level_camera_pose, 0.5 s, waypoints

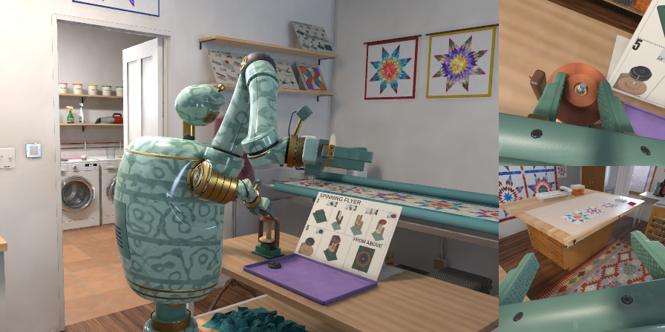R 234 84 915, 98 12 -16, -12 -25 -96, 110. L 92 414 1898, 52 62 59, 75 -1 -66, 39. Base. Camera 1411, 0 11 99, 100 -2 0
R558521479598512484488475404110 L523604725552562559575499434039 B500500500

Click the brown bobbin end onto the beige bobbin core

R559521479598512484488475404110 L523604725551564557575499434029
